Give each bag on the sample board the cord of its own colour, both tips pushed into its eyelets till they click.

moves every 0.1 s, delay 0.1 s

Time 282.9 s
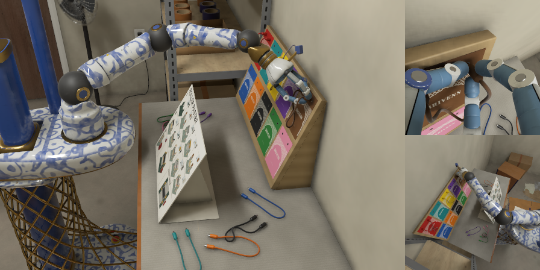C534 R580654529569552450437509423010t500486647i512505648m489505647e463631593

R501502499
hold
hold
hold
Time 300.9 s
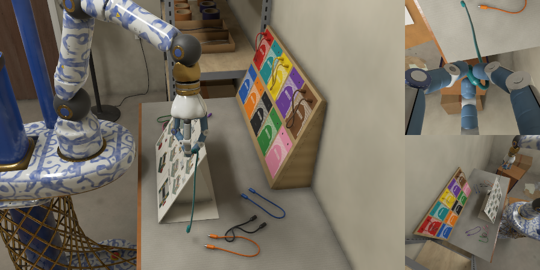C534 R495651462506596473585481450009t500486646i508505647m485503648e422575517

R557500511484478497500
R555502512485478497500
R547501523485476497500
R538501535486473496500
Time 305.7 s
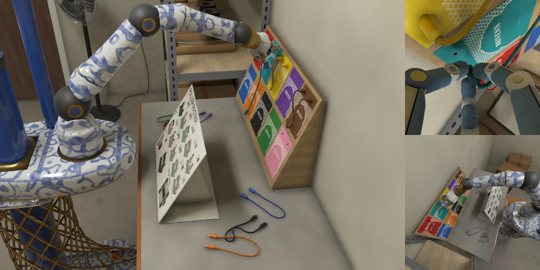C534 R563653618550552569414519548009t500486646i508505647m485503648e457599547

hold
R502499499501499500500
R504499498
R506500498500499500500
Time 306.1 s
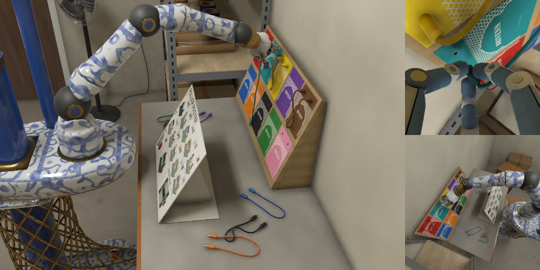C534 R563653618550552569414519548009t500486646i508505647m485503648e458599547

R506502499500499500500
R504502499
R501500499
hold
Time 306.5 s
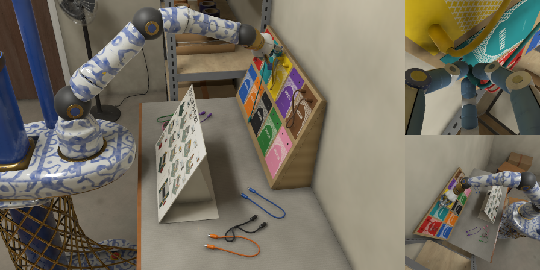C534 R565653617549552570414519547009t500486646i508505647m485503648e460602547

hold
hold
hold
hold
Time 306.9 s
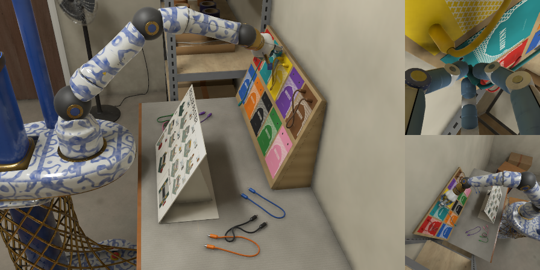C534 R565653617549552570414519547009t500486646i508505647m485503648e460601547

hold
hold
hold
R502500500
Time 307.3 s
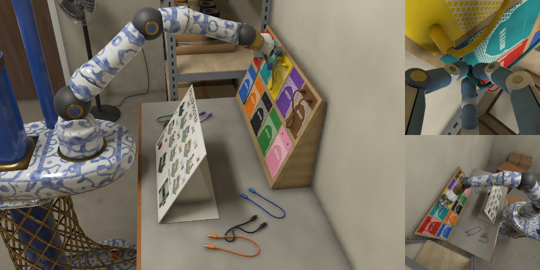C534 R565653617549552570414519547009t500486646i508505647m485503648e460601547

R503501500
R504501501
R503501502
R502501503
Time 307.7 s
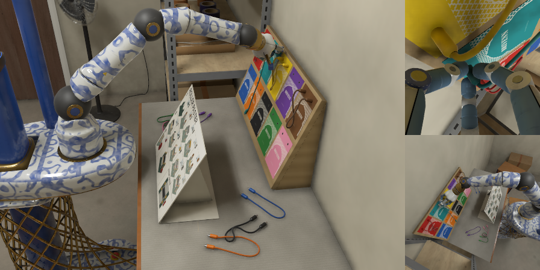C534 R567653617549552570414519547009t500486646i508505647m485503648e461603548

R502500503
R502500502
R502501500
R502501500
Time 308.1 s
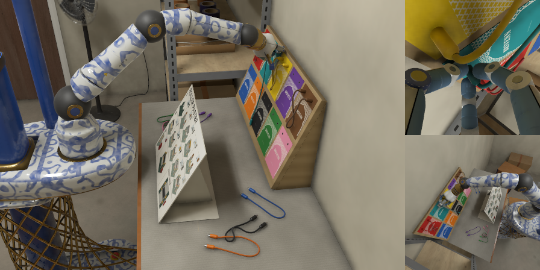C534 R567654619549552570414519547009t500486646i507505647m485503648e462604548

hold
R501500500
hold
hold
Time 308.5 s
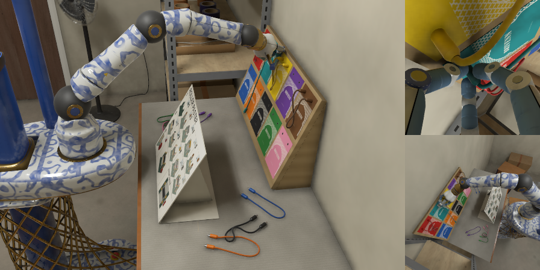C534 R568654619549552570414519547009t500486646i507505647m485503648e462604549

hold
hold
hold
hold
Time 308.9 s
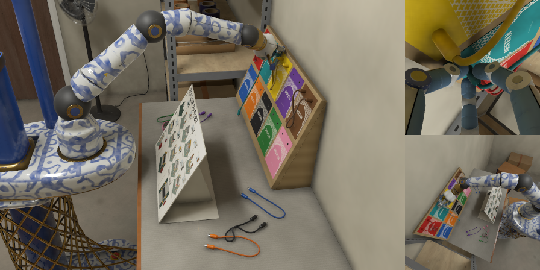C534 R568654619549552570414519547009t500486646i507505647m485503648e462604549

hold
hold
hold
hold
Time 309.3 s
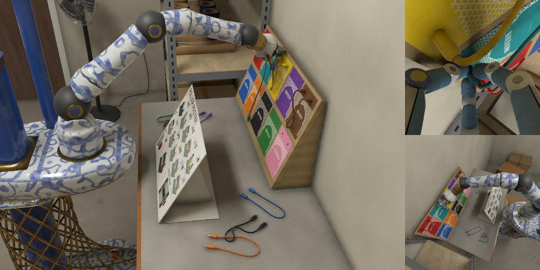C534 R568654619549552570414519547009t500486646i507505647m485503648e462604549

hold
hold
hold
hold
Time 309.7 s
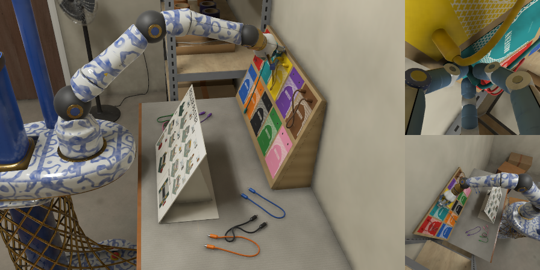C534 R568654619549552570414519547009t500486646i507505647m485503648e462604548

hold
hold
hold
hold
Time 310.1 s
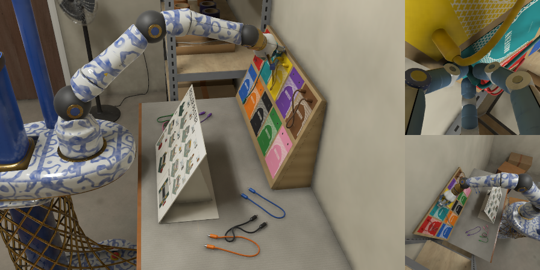C534 R568654619549552570414519547009t500486646i507505647m485503648e462604549

hold
R501501501
R502501501
R503500500
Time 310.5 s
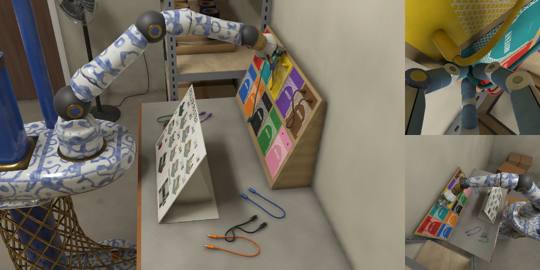C534 R568654619549552570414519547009t500486646i507505647m485503648e462604549

R503500500
R503501500
R503502499
R502502499
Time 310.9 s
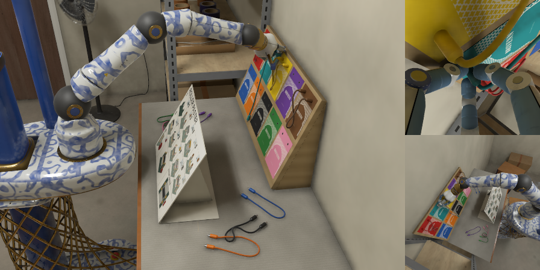C534 R568654619549552570414519547010t500486646i507506646m485503648e462605549

R501502500
hold
R502501501
hold
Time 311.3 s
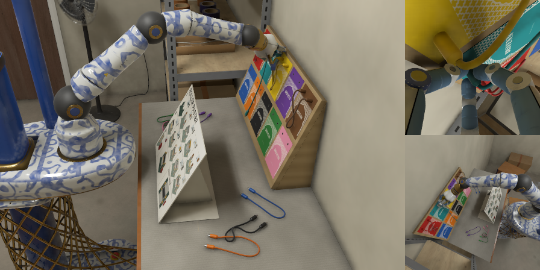C534 R568654619549552570414519547010t500486646i507506646m484503648e462605549

hold
hold
hold
hold
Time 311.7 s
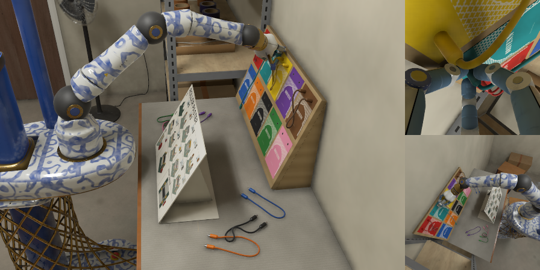C534 R568654619549552570414519547010t500486646i507506646m484503648e462605549

hold
hold
hold
hold
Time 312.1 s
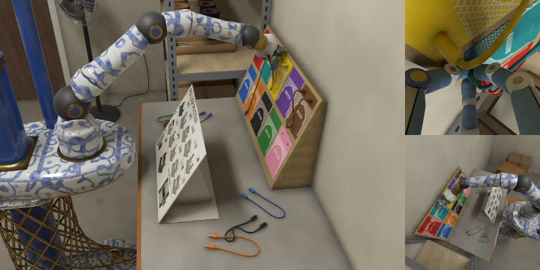C534 R568654619549552570414519547010t500486646i507506646m484503648e462605549

hold
hold
hold
hold
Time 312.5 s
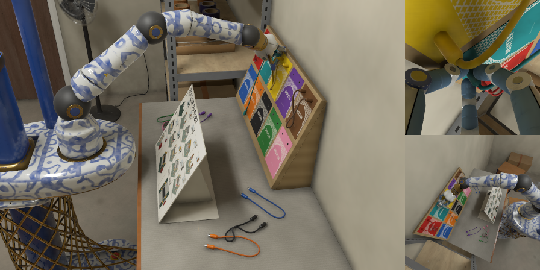C534 R568654619549552570414519547010t500486646i507506646m484503648e462605549

hold
hold
hold
hold
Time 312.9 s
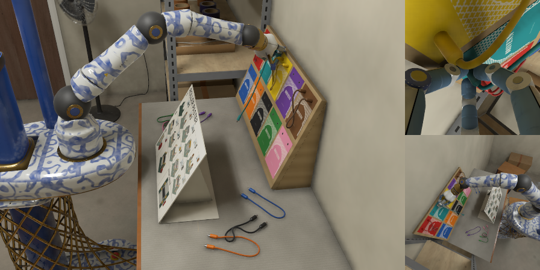C534 R568654619549552570414519547010t500486646i507506646m484503648e462605549

hold
hold
hold
hold
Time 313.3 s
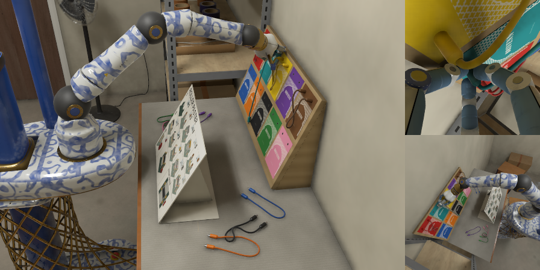C534 R568654619549552570414519547010t500486646i507506646m484503648e462605549

hold
hold
hold
hold
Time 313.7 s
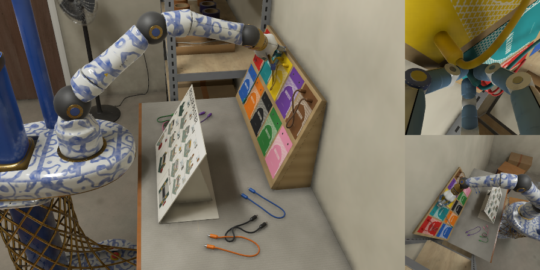C534 R568654619549552570414519547010t500486646i507506646m484503648e462605549

hold
hold
hold
hold
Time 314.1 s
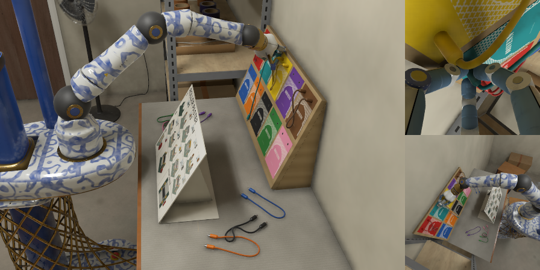C534 R568654619549552570414519547010t500486646i507506646m484503648e462605549

hold
hold
hold
hold
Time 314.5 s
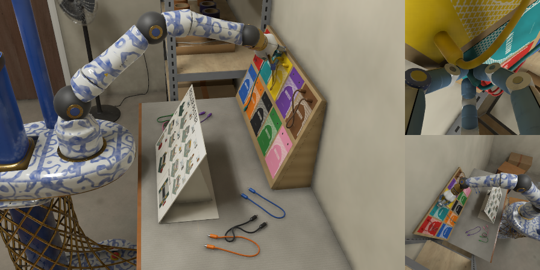C534 R568654619549552570414519547010t500486646i507506646m484503648e462605549

hold
hold
hold
hold
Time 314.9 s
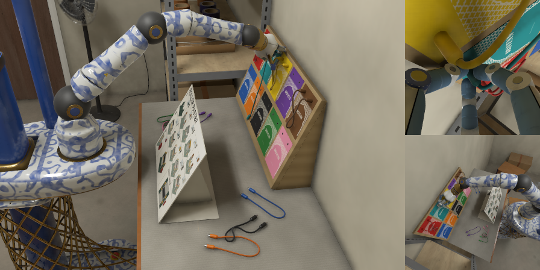C534 R568654619549552570414519547010t500486646i507506646m484503648e462605549

hold
hold
hold
hold
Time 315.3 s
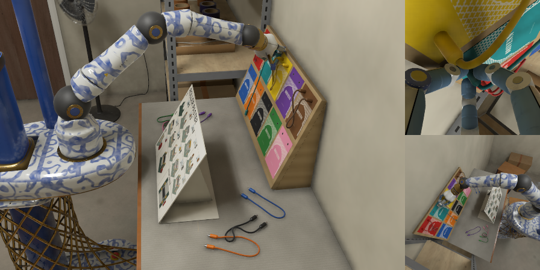C534 R568654619549552570414519547010t500486646i507506646m484503648e462605549

hold
hold
hold
hold
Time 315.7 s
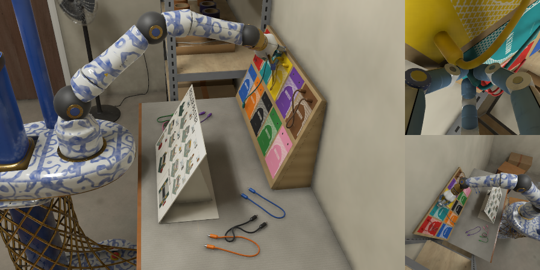C534 R568654619549552570414519547010t500486646i507506646m484503648e462605549

hold
Ri487496493m513497494
Ri494498497m506499498
Ri501500500m500501500
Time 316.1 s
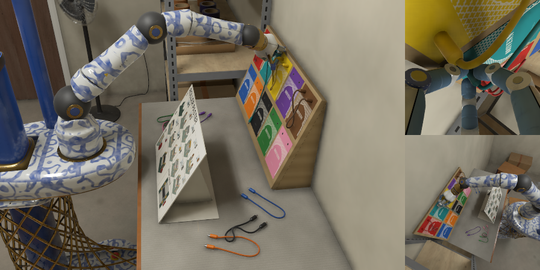C534 R568654619549552570414519547010t500486646i507506646m484503648e462605549

Rt500498500i501501500m499501500
Rt500497500i501501500m499501500
Rt500496501i502501500m499501500
Rt500493501i503502500m497502500
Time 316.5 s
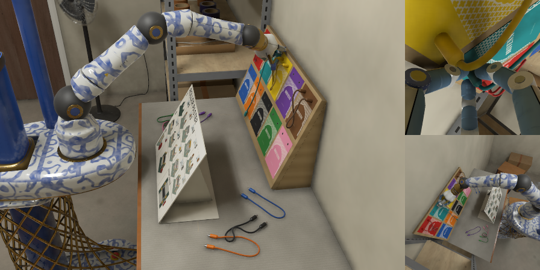C534 R569654619549552570414519547012t500487645i508507647m482504648e463605549

Rt500492501i503502499
Rt500491502i502501500
Rt500491503
Rt500491503
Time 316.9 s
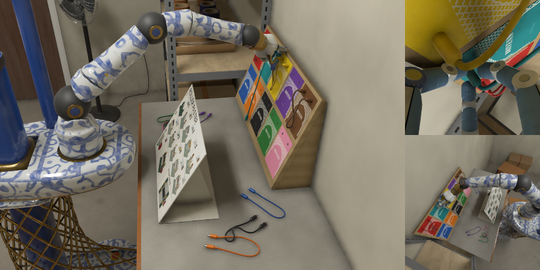C534 R568654619549552570414519547018t500485644i511509646m480506648e463605549

R500500500498507496500t500490503
R498499501495516491500t500490504
R495499503493523488500t500489504
R495501504492526486500
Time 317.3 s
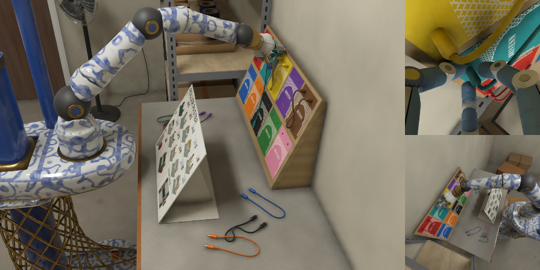C534 R568654619560550562421526555021t500482645i512509647m479506648e458601551

R496502505492526486500e470498543
R496500505492525487500e468509556
R496497505495516491500t500501501e478509538
R496500500498507497500t500507499i503501500m501501499
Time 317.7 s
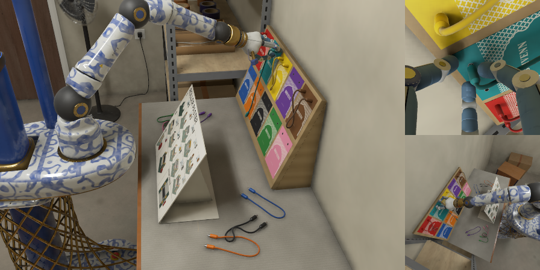C534 R567654620587540530453546575026t500473648i512509647m479506648e446599566

Rt500508498m503502499
Rt500506498m503502499
Ri502500500m503502499
hold
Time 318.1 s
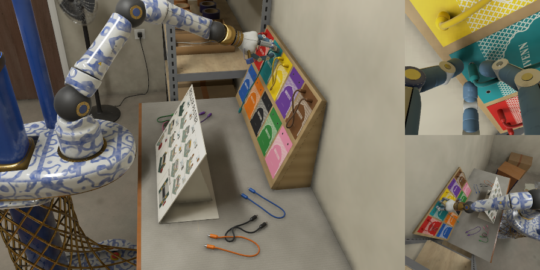C534 R566654620589539524459548577022t500481647i514510647m482508648e443600570

Rm502500499
hold
Rm501500500
hold
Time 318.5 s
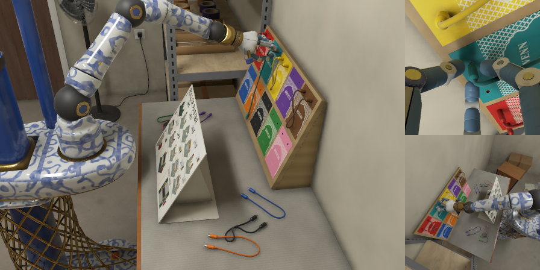C534 R566654620589539523459548577021t500482646i515509647m484509647e443600570

hold
hold
hold
Ri499499500m501500500
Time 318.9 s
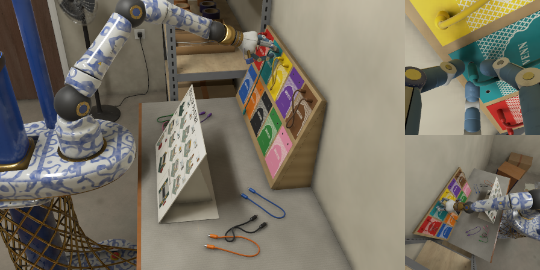C534 R566654620589539523459548577020t500482646i515509647m484509647e443600570

Rt500504500i496497500m505497500
hold
Rt500504500i495497500m505497500
Rt500505500
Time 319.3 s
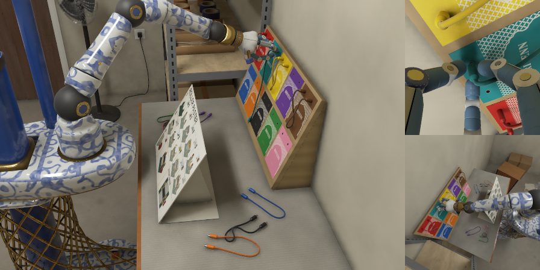C534 R566654620589539523459548577014t500485646i513507647m487507647e443600570

Rt500502499i496498498m504498498
Rt500506497i490495494m510494494
Rt500510494i483491490m517491490
Rt500513493i481490488m520489488
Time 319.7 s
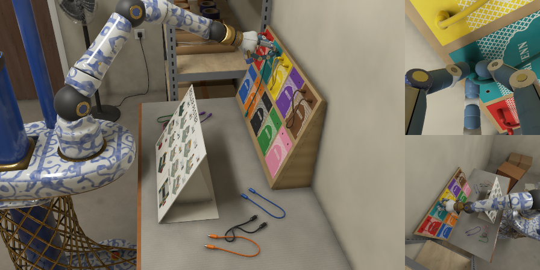C534 R566654620589539523459548577008t500488646i511506647m489506647e443600570

hold
R500500499t500512494
R501500499
R502501500
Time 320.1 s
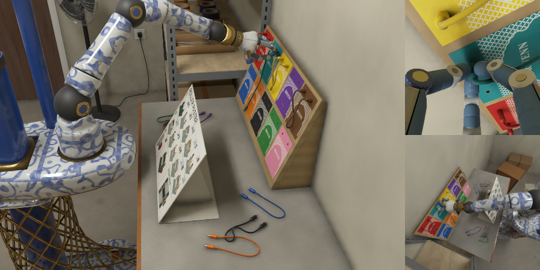C534 R567654620589539524459548577006t500489645i510505646m490505646e443600570

R504501500
R505502500
R506503500
R507503500
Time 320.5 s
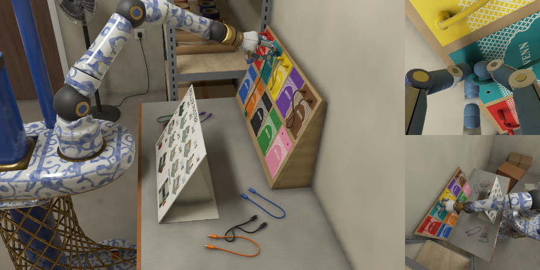C534 R567654620589539524459548577006t500490645i510505646m490505646e444601570

R507503500
R506503500
R505502500
hold
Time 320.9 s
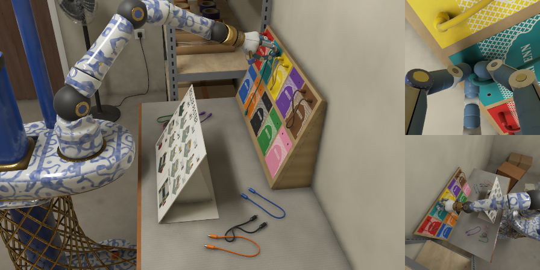C534 R568654620589539524459548577006t500490645i510505646m490505646e445602570

hold
R500500500
R496499500
R496499500
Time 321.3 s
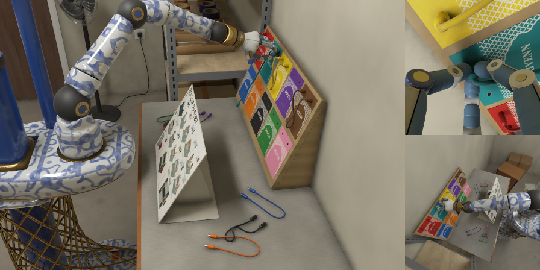C534 R568654620589539524459548577006t500490645i510505646m490505647e445601570

R497498499
hold
hold
hold
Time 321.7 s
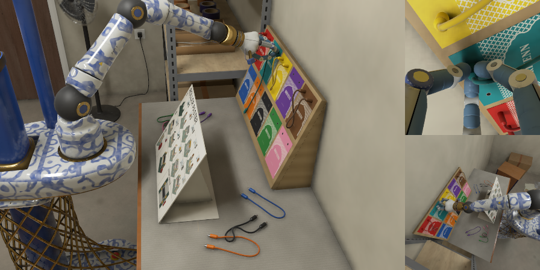C534 R568654620589539523459548577006t500489645i510505646m490505647e444601570

hold
hold
hold
hold
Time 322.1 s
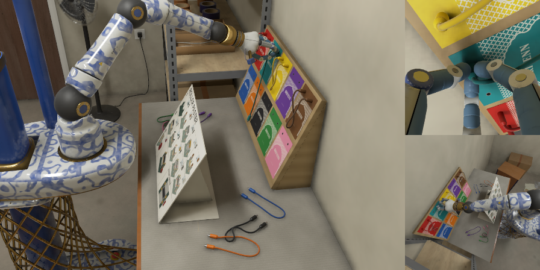C534 R568654620589539523459548577006t500489645i510505646m490505647e444601570

hold
hold
R499499500
Rt500502497i491496494m509496493
